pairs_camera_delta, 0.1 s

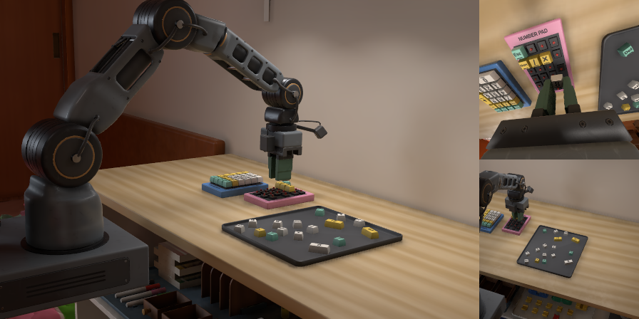R 94 33 1470, -2 98 20, 51 18 -84, 17. Base. Camera 407, 2 -98 -21

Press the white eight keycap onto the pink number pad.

position x=-9 y=+5 z=+27 rotation rx=+0.7 ry=-3.5 rz=-0.8 grip=-3
